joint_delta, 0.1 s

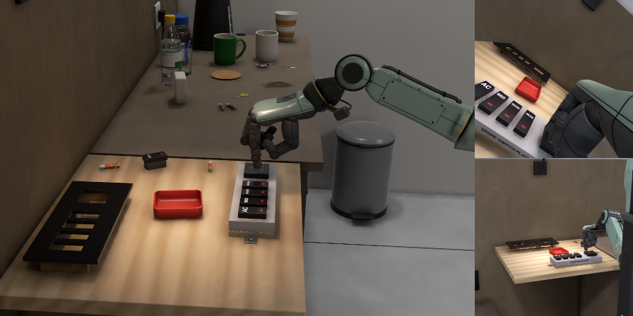R joints 10 -11 122 13 -60 -16, 540 -13 74, 26 3 -97, 96 8 26, 0, tips 27 53 96, 23 57 148, 7 52 90, -14 48 80. Torso joints 630. Base. Camera 393 1212 625, 14 -90 -40, -99 -16 2

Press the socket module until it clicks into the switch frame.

R498499501495500502500t500499501i500499500m500500500r500500500 B500500500
